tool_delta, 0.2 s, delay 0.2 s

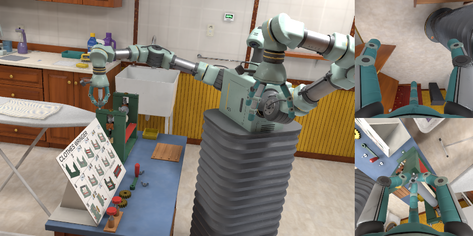R -329 535 1548, 2 100 -1, -29 2 96, 13, tips 0 -15 146, 12 6 145, -13 7 145. L 289 312 967, 0 100 0, -37 0 93, 142, tips 0 82 147, 71 -41 147, -71 -41 147. Base. Camera 840, 3 35 94, 100 -9 0

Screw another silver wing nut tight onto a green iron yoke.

R500500512500500509487t500513493i494493496m508489494 L500500500500500500500 B500500500
